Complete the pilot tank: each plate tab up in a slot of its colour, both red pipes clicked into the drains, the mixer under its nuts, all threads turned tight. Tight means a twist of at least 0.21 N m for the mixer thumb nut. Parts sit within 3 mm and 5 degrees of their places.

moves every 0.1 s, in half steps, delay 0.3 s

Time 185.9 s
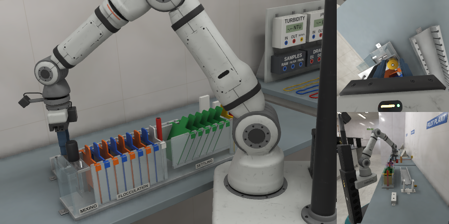C520 R419614505500600501486499599039e498510490

R501500499500402500500
R500500500499386501500
R500500500499384501500
R501500501500384500500
R500500500500384500500
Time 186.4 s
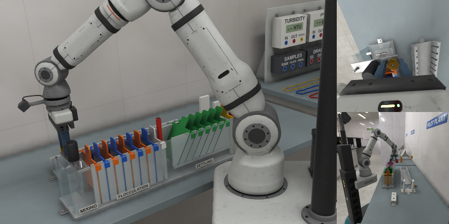C520 R419615504500600501437499578037e497510490

R500500500500382500500
R500500500500382500500
R500498500500384500500
R500498500500384500500
R500500500500384500500
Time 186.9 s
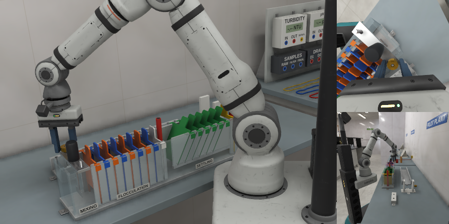C520 R419615505499600500401499487037e498510490

R501500501500382500500
R500500500500382500500
R500500500500384500500
R500500500500384500500
R500500500500384500500
